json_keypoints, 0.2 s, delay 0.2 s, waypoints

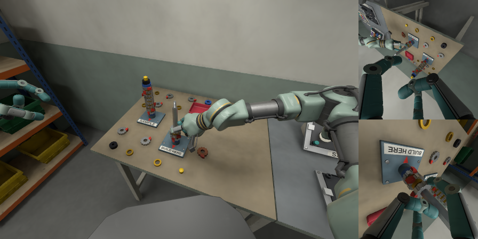R 520 -73 102, 49 48 -73, 52 51 69, 45, tips 0 28 102, 29 13 150, -29 13 150. L 442 305 312, 18 -69 -70, -19 68 -71, 65, tips 0 -28 102, 41 -24 147, -40 -23 147. Base. Head -9 43. Camera 108 -12 553, 72 -11 -68, -15 -99 0
{"right": {"points": [460.3, -130.7, 189.4, 502.7, -90.1, 79.7, 536.4, -56.8, 124.5], "thumb": [0.0, 28.0, 101.9], "index": [29.3, 13.1, 150.0], "middle": [-28.9, 12.9, 150.5]}, "left": {"points": [420.2, 386.9, 397.0, 434.3, 333.6, 282.2, 450.4, 275.8, 342.7], "thumb": [0.0, -28.3, 101.9], "index": [40.6, -23.6, 146.8], "middle": [-40.3, -23.2, 146.8]}, "base": [0.0, 0.0, 0.000], "head": [-0.155, 0.747]}

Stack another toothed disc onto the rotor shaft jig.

{"right": {"points": [460.0, -131.6, 184.0, 506.4, -87.5, 79.4, 532.6, -61.6, 114.2], "thumb": [0.0, 27.9, 101.3], "index": [20.4, 12.1, 148.3], "middle": [-20.1, 12.0, 148.6]}, "left": {"points": [420.0, 386.9, 396.6, 434.1, 333.5, 281.8, 450.2, 275.6, 342.4], "thumb": [0.0, -28.0, 102.3], "index": [40.5, -23.0, 146.1], "middle": [-40.5, -23.2, 146.9]}, "base": [0.1, 0.2, 0.000]}
